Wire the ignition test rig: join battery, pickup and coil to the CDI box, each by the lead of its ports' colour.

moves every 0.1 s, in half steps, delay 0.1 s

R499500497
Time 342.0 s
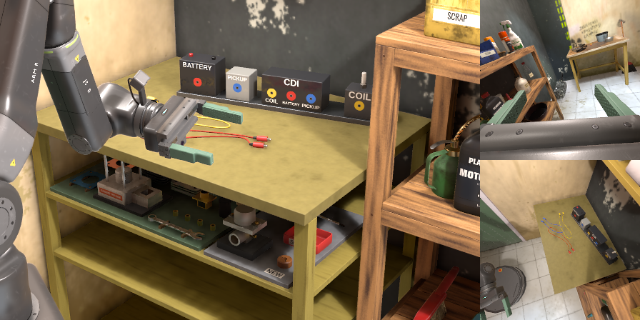C526 R498637559591507459459523412110e430549554

B502502500
B508506500
B517512500
B526519500
B533524500
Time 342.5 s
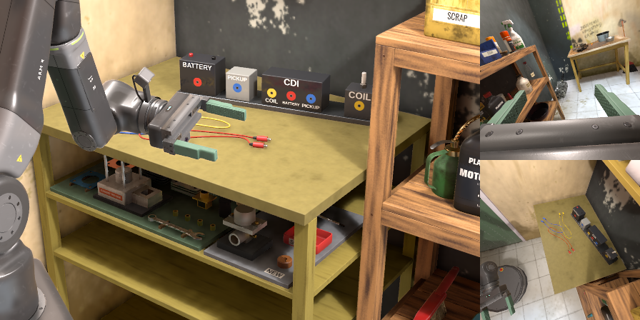C526 R502637566591507459459523412110e434549561

B539529500
B544532500
B548535500
B551538500
B553539500
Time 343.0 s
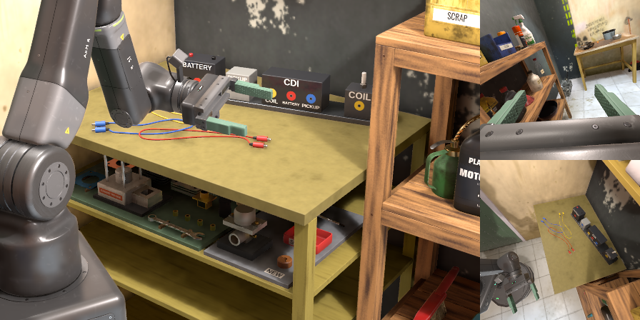C526 R516637594591507459459523412110e448549589

B553539500
B551537500
R499498497 B548536500
B545533500
B540529500
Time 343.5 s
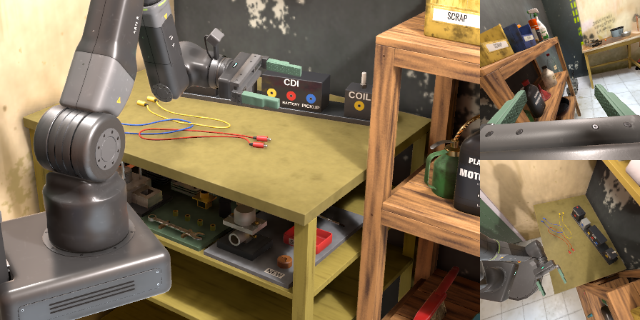C526 R531637626591507459459523412110e463549620

B534525500
B527520500
B519514500
B510507500
hold
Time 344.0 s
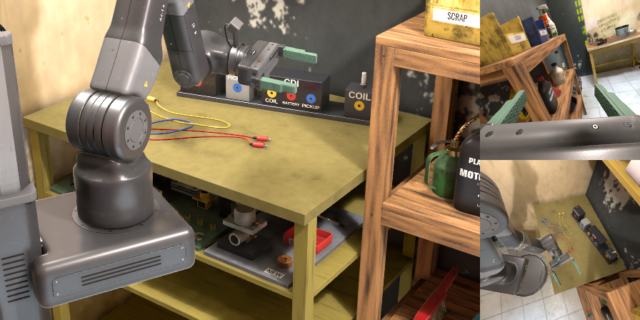C526 R539637641591507459459522412110e470549635

hold
hold
hold
hold
hold
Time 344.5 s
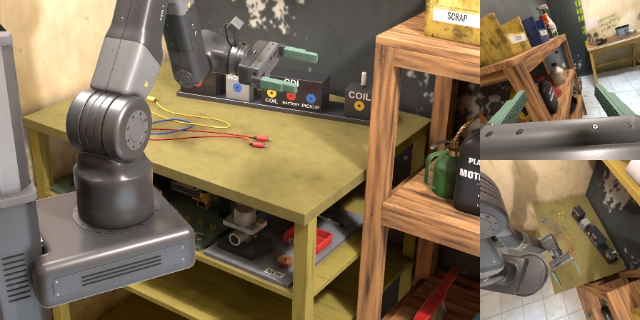C526 R538637640591507459459523412110e470549635

hold
R498502503509500501460
R495508509519502500460
R492512514526502500460
R490514520532502498460
R490514520535504500478
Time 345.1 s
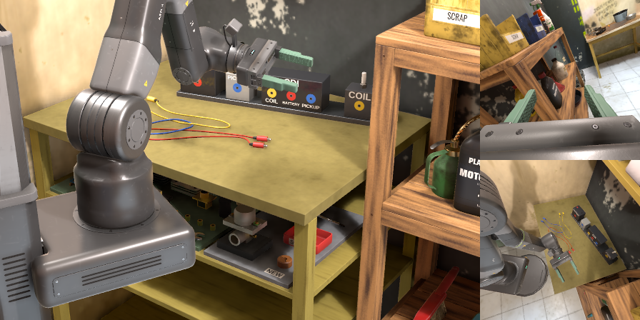C526 R537640644591514460458539418059e468549635

R490516520536506503500
R490516520537506504500
R490514520537506504500
R491514518535506505500
R491516518535506505500
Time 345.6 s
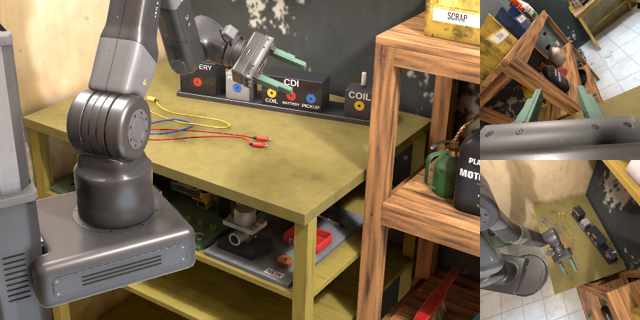C526 R534644650588531463452563439056e465547633

R491516518535508508500
R490514517534508509500
R490514517534510509500
R488516519534510509500
R490516520534510509500
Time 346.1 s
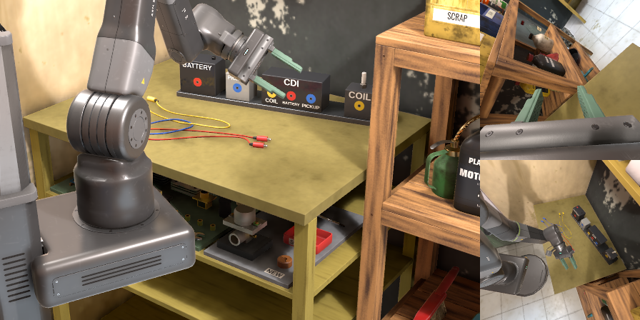C526 R532649656582549468443575467056e462545630

R490514517532512508500
R490514517532514508500
R490514520531514510500
R490514520531516510500
R488514519531516510500
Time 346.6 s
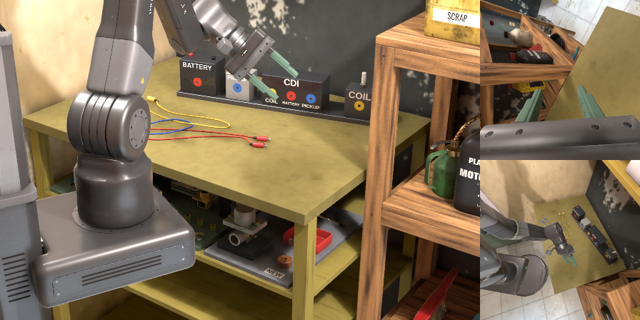C526 R529653661573564476434575499056e461543628

R488514519531518510500
R488514519530520509500
R487514520527520510500
R489514521527520510500
R489514521528522508500
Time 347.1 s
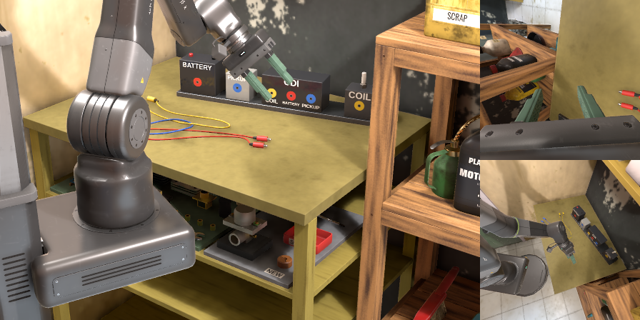C526 R526658668563576483431565532056e460543627

R487514520526524507500
R487514520525526506500
R489514521523528505500
R488514523523528505500
R486514522521528504500
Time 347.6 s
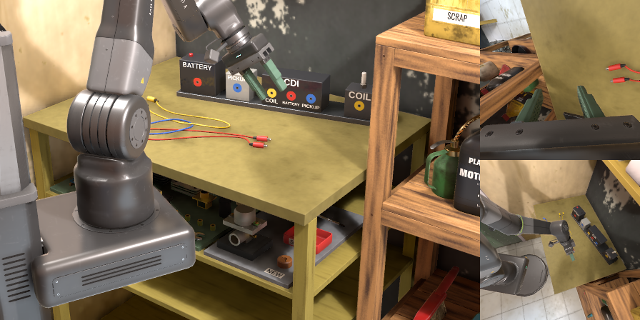C526 R522662674555582486440550563056e461545630

R487514520521530501500
R489514521521530501500
R489514521518530502500
R489514521517532499500
R488514523517532499500
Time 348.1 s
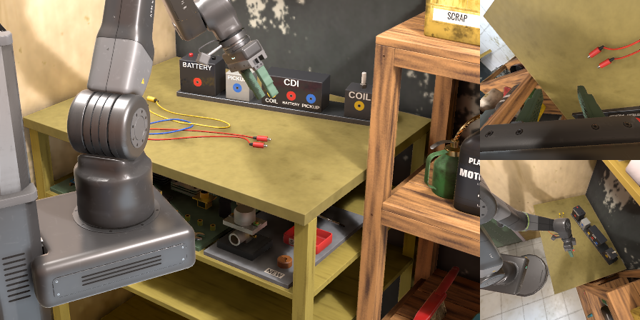C526 R519666681551585486463536585056e461548636

R488514523519532500500
R489514521518532502500
R487514520516532501500
R487514520518530502500
R489512521520530503500
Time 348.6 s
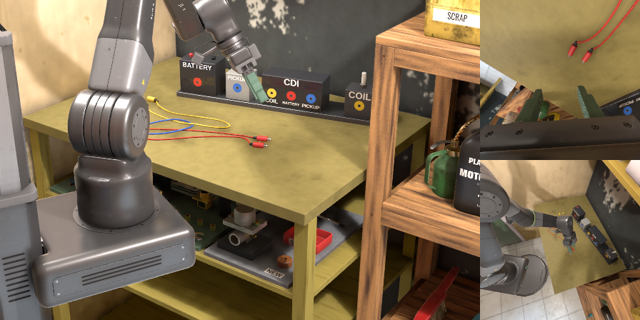C526 R516671688546588486491521597056e461551642

R489512521518532504500
R487516520517530506500
R492522516517528506500
R499528509517528506500
R505530503515522507500
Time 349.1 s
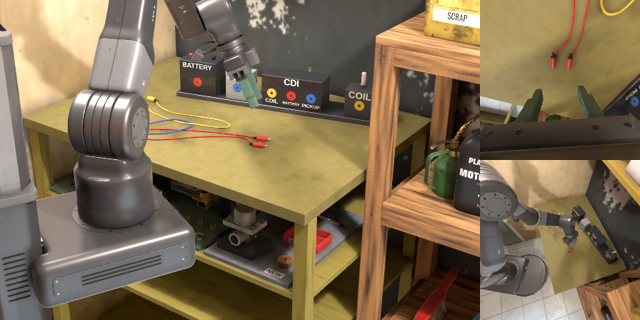C526 R514676693537592489520504598056e462554646

R507524500511514505500
R504514498505508503500
hold
hold
hold
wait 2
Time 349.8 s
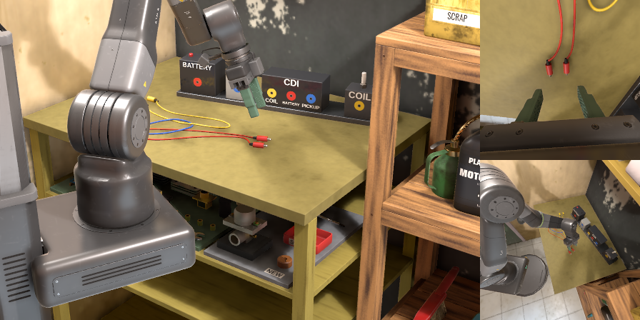C526 R515680693534593490526500596056e464556648

R500496496
R499496494
hold
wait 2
R499512494501500498476
R496522491
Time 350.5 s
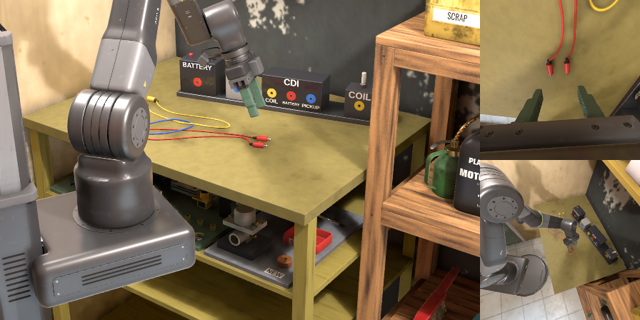C526 R515681693535593491526500596056e464556648

R496516491500502500500
R497508493
R496518491
R495536485
R494544482500502500500
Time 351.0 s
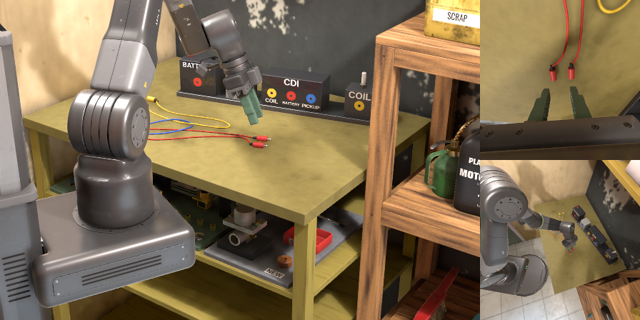C526 R514688690535593490527500596032e465558651

R493542484
R498536487
R505532489
R509528494
R509524496
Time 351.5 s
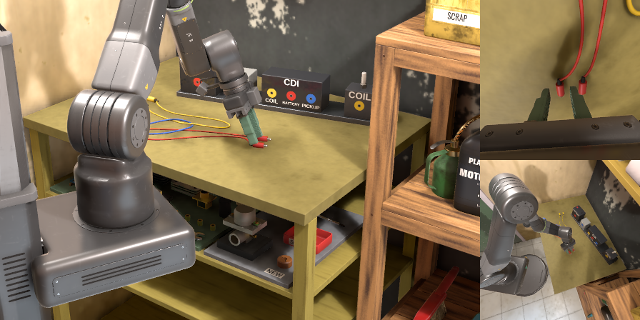C526 R514698688535593490528500596032e468564656

R507518497
R505510496
R502504497
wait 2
R502502497
R499500497500500500469
hold
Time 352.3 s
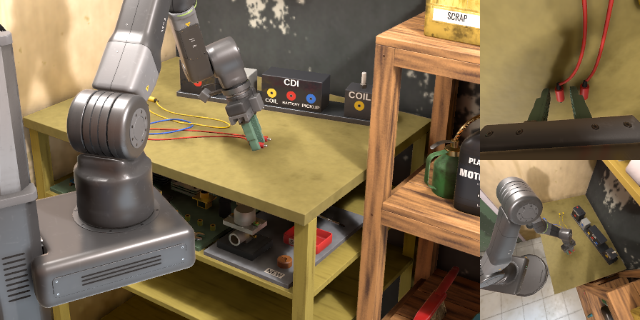C526 R515700688534593490528500596031e469566657

hold
hold
hold
hold
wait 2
R497474501500498500500
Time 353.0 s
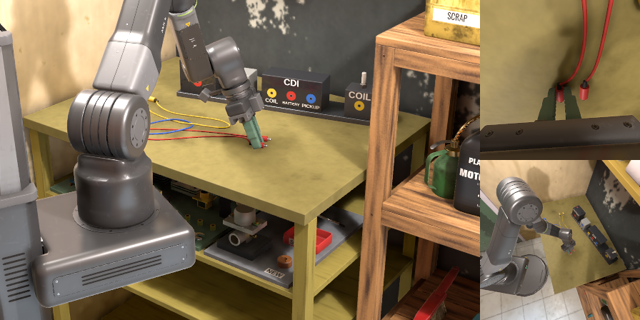C526 R515700688534593490528500596012e469566657

R490452508501492503500
R478446524501480506500
R467452538502470508500
R460458546504464509500
R460466546505464510500
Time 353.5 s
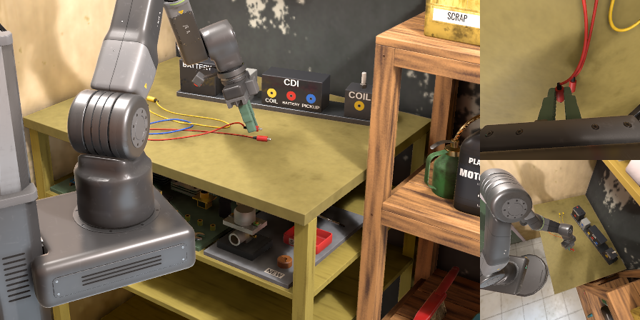C526 R509689694531595497511500599012e463558651

R461474549510466511500
R460482550513466510500
R456488553512464507500
R453494553512464507500
R452498555511464505500
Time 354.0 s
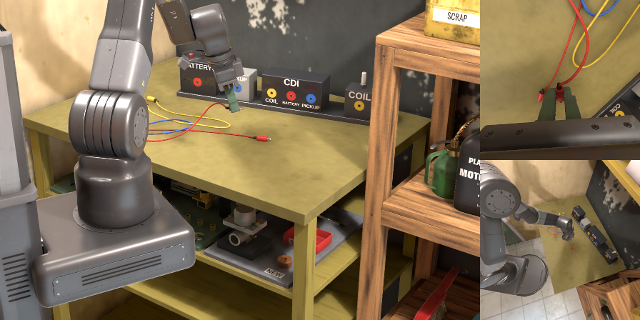C526 R498684709521597515477490597012e458556649

R454498556509464501500
R453498558506464499500
R451498557504462498500
R451500557501462494500
R451498557500464493500
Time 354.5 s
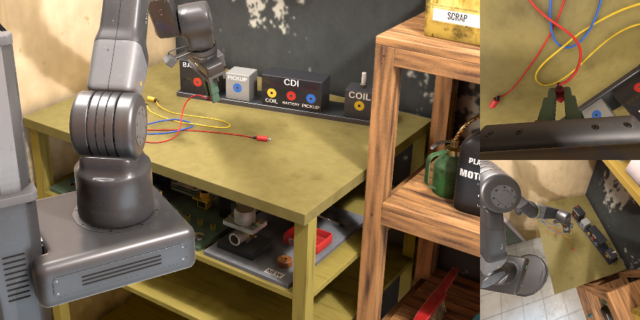C526 R485684726514595527444485582012e452559654

R451498557498464492500
R452498555497464489500
R452498555499464490500
R455500557502466492500
R470508559503468495500
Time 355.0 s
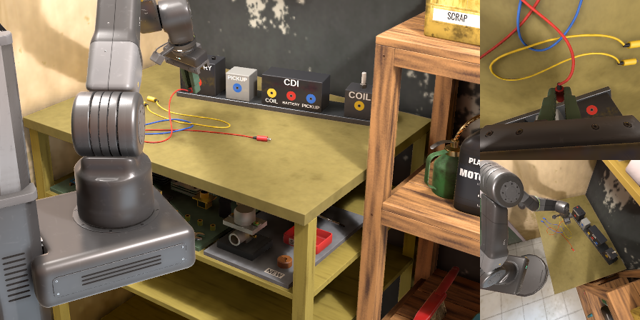C526 R471684742513595530419493558012e446565661

R484520561505472496500
R501526552505480496500
R509524539504488498500
R509514520503494499500
hold
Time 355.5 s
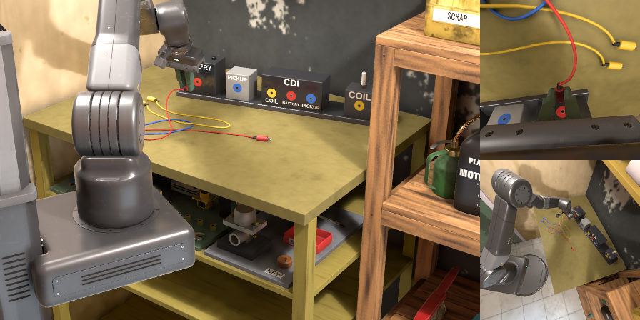C526 R469690756510593535409495540012e446574669

hold
hold
R505498515
R513498529
R515500528
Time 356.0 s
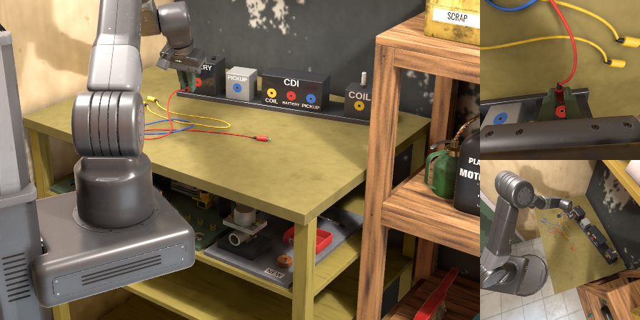C526 R470690759510593535408495540012e447576671

R511498523
R509498520
R507496519
R509496520
R510498525
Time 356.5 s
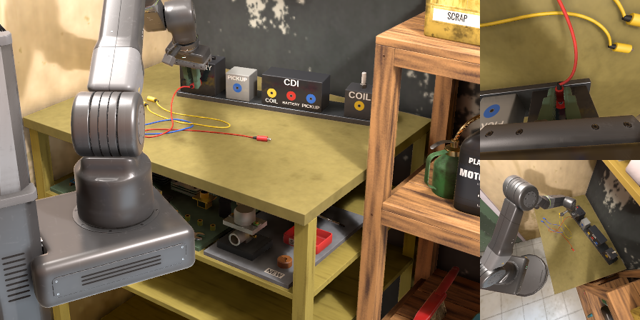C526 R473690765509594534408495540012e448580673

hold
hold
R502498504
R499496497
R498496496
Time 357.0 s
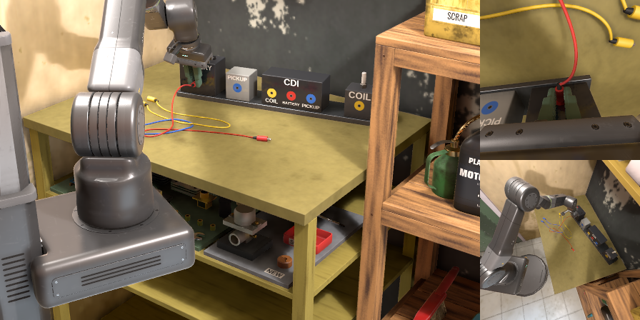C526 R473690766510594534408495540012e448580673

hold
hold
R498496499500500500516
R500496500
hold
hold
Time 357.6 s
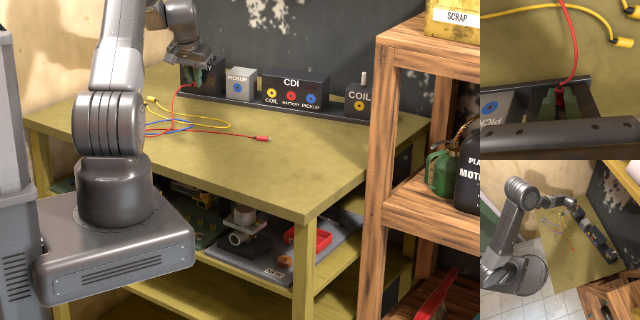C526 R473689766510593534408495540027e448580673

hold
hold
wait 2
R496478483500502500500
R495460466500504500503
R506460448498514503500
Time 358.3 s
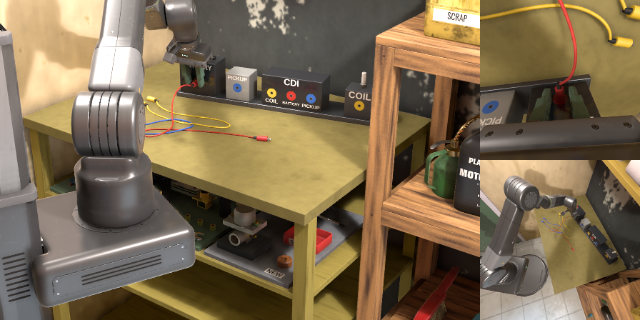C526 R473686764510593534409495541028e448575670

R523476436496528507500
R534490437498534508500
R537498440501534510500
R536500442503536511500
R537500443503536511500
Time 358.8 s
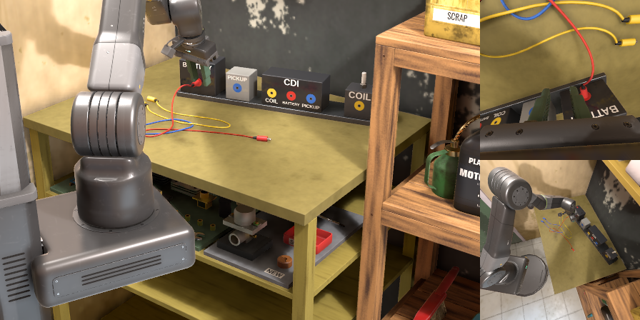C526 R480682748512594531424489564031e452566662

R537500443503534511500
R538500441502536508500
R536500442499536506500
R536500442496536507500
R537502440492536505500
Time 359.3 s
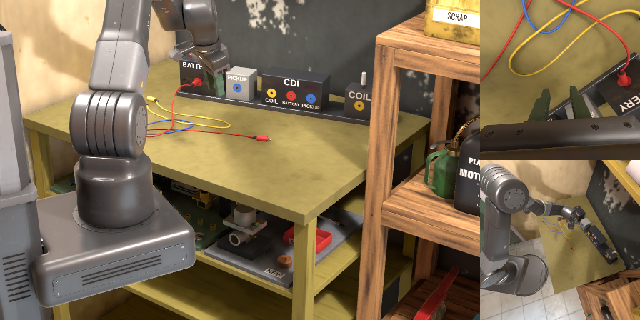C526 R491683732514595527452483586031e457561656

R538502441490536501500
R535500444489534498500
R535500444488534497500
R535500444487534494500
R535500444486534492500
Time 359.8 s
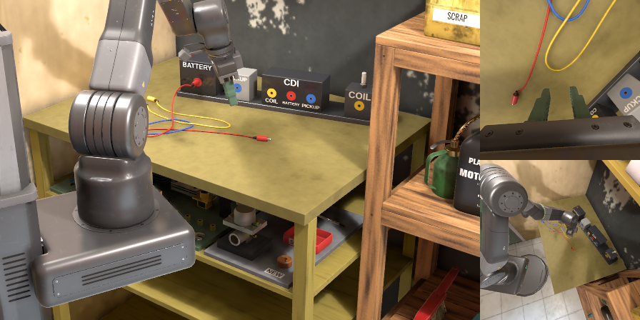C526 R501684716520597512484491598031e460559653

R535500444488534493500
R535500444491536492500
R535504444495536492500
R534510448497532493500
R529524464499526494500
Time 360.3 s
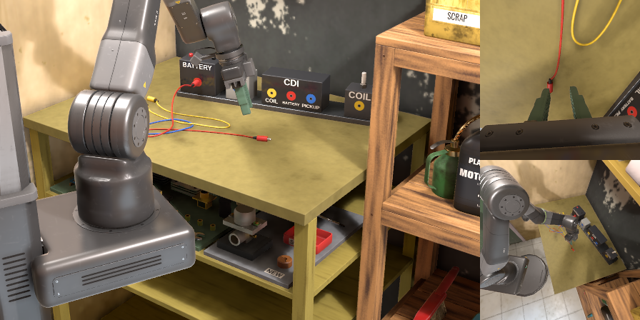C526 R511685701528596495517500598031e464559652

R520534482500516496500
R510524492499508497500
hold
hold
hold
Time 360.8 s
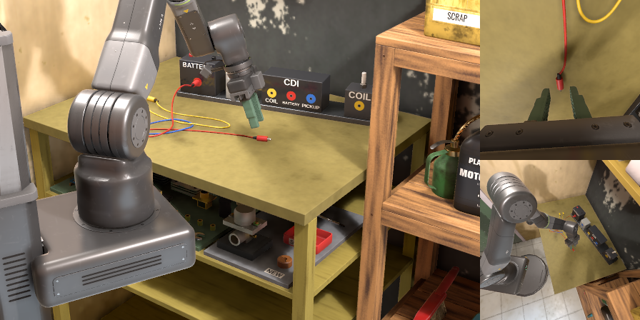C526 R514690698530595491528500596031e467562655

R502510497
R508522495500502500500
R510528495
R509528496
R508526495
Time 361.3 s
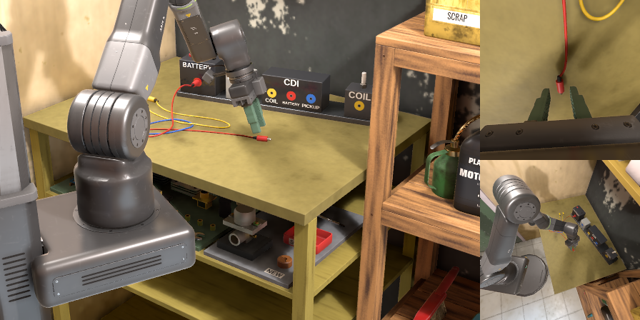C526 R516695697530595491529500596031e469566658

R508522495
R506516494
R502510497
hold
hold
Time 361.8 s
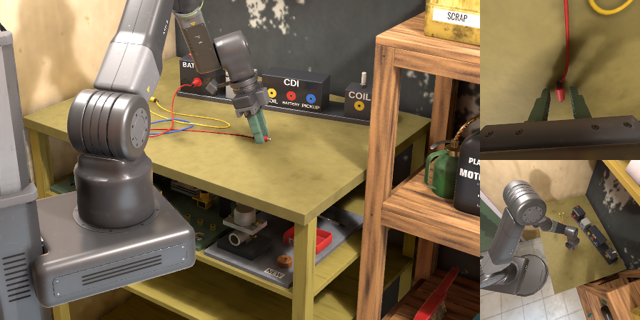C526 R518700697530595491529500596031e471569660

R499498497500500500469
hold
hold
hold
hold
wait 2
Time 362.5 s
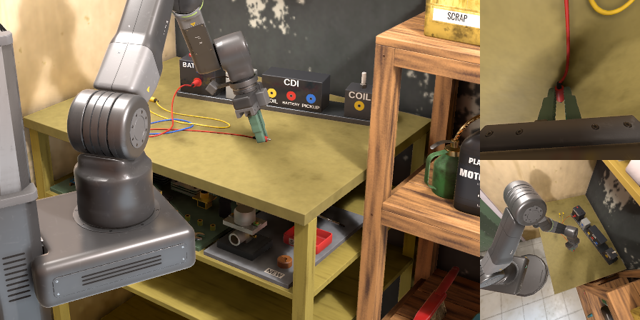C526 R518700697530595491529500596012e471569660

hold
R500474500502496501500
R502454504501490503500
R505454508500480504500
R506468513501470506500
R507474516504464505500
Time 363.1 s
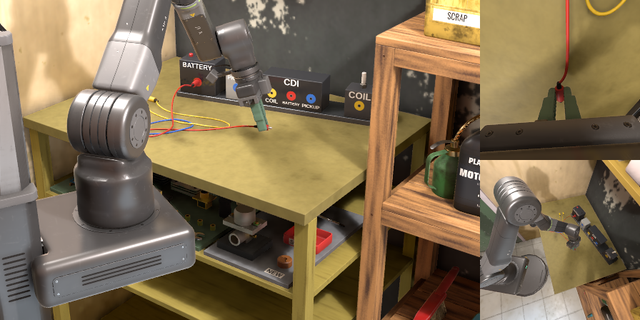C526 R519692699528596496514500599012e470563655

R507474519507464504500
R507474519509464505500
R506476518511464505500
R507478519511464502500
R509480520509464501500
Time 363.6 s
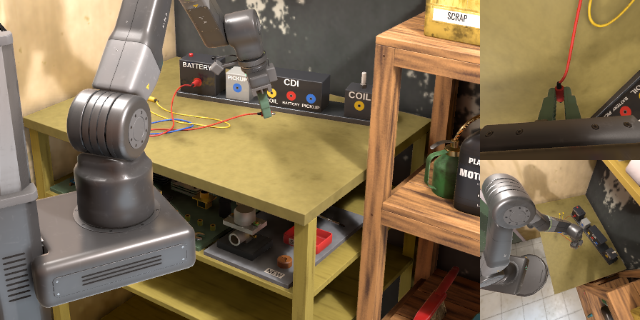C526 R521686705523597513479492597012e471559649

R510486522507464500500
R511488523507464497500
R513492525503464495500
R513496525499464494500
R515498526494464494500
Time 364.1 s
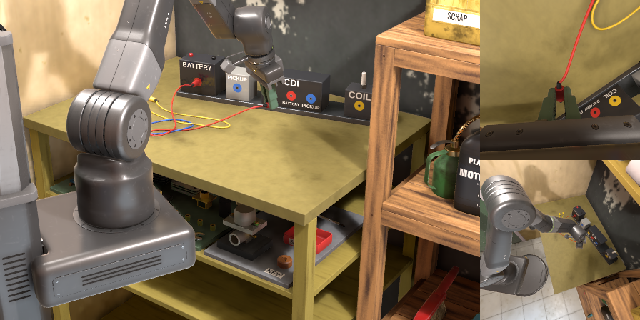C526 R524683712519595523447490584012e473560649

R515498526493464493500
R514498523493464493500
R514500523493464493500
R515504526495466492500
R514508530497470493500
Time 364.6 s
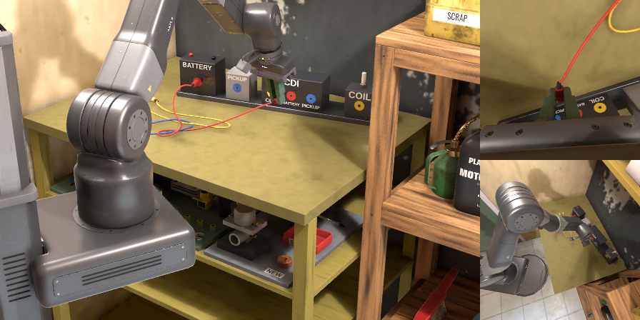C526 R529684720517596523421500561012e476564653

R515514533499472494500
R514518534500474496500
R512520531502478497500
R510516525504482498500
R506508513
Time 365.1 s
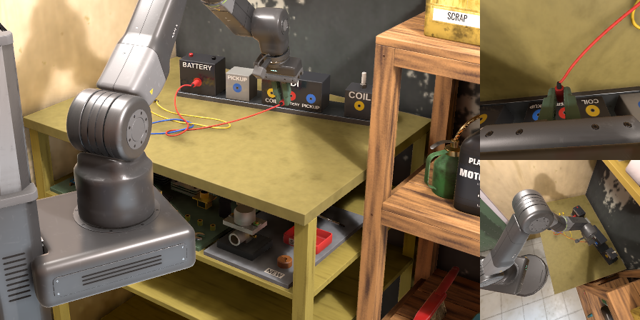C526 R532689729515595527409503542012e480572659

R502502501501496498500
R499498497
R499496497500500500500
hold
R499498497
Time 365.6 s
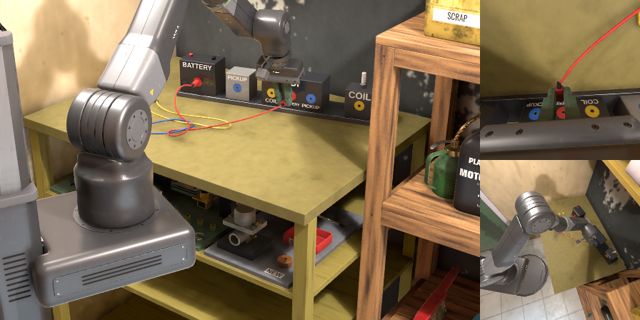C526 R533690729515595527408503540012e480572659

R500498500
R503498514
R509498527
R511500528
R509500524
R506498520
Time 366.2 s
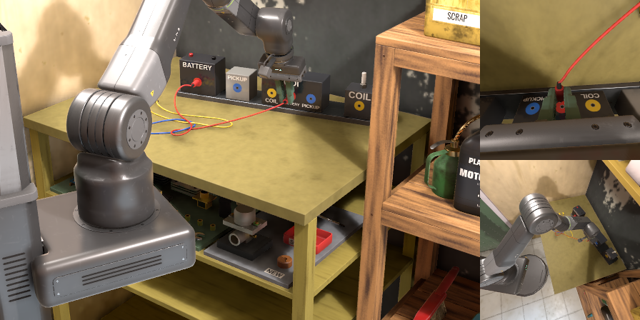C526 R535690735515595527408503540012e481576663

R507496519
R507498516
R508500517
R508500514
R505500510
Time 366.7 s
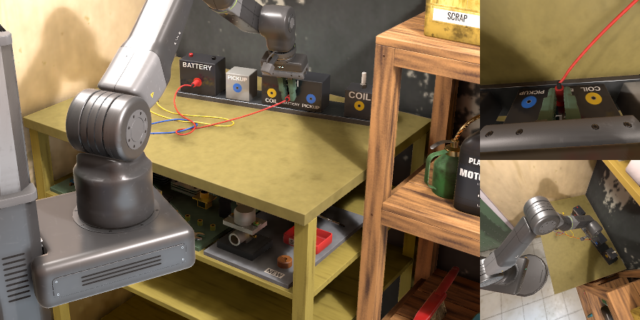C526 R536690739515595526408503540012e482579664

hold
hold
R502498501
R499498497
R499498494
hold
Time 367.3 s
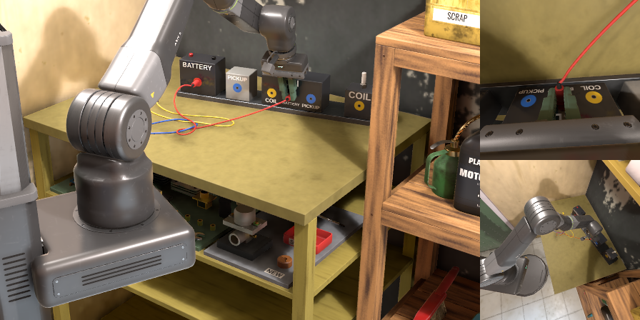C526 R536690739515595527408503540012e482578664

hold
R499498497500500500516
R500496500
hold
hold
hold
